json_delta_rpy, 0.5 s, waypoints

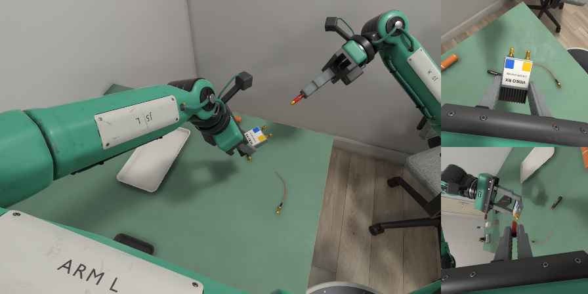R 564 81 959, -27 88 -40, 55 -20 -81, 9. L 516 237 888, 12 -53 -84, -99 -16 -4, 43. Camera 130 360 1392, 60 -10 -79, -22 -97 -4

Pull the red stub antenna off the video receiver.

{"right": {"position": {"x": 1.3, "y": 25.5, "z": -1.8}, "rotation": {"roll": 0.2, "pitch": 4.1, "yaw": -1.6}, "grip": 0.00}, "left": {"position": {"x": -53.5, "y": 66.6, "z": -55.2}, "rotation": {"roll": 11.0, "pitch": 2.5, "yaw": -14.2}, "grip": 0.30}}
